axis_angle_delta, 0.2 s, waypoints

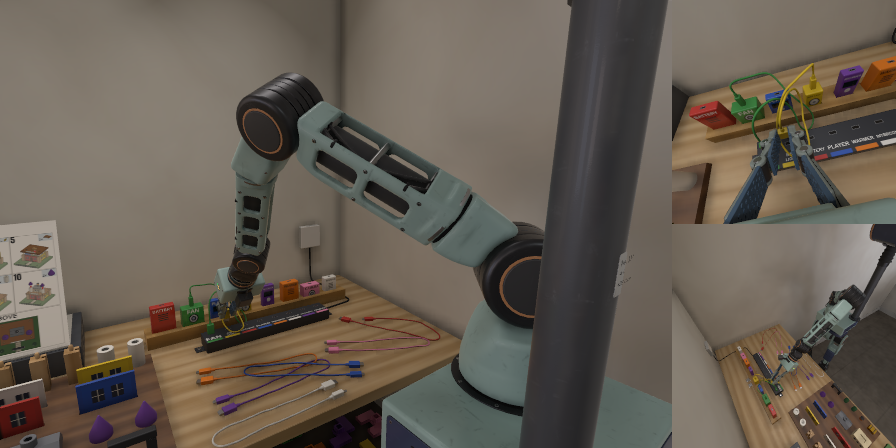R 706 129 90, 69 -4 -72, -6 -100 0, 16. Camera -192 448 518, 78 -58 -22, -59 -80 0

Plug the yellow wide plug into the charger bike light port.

position: -0.5 0.0 -0.8; rotation: -0.10 -0.78 -0.62 1.1; gripper: 0.0
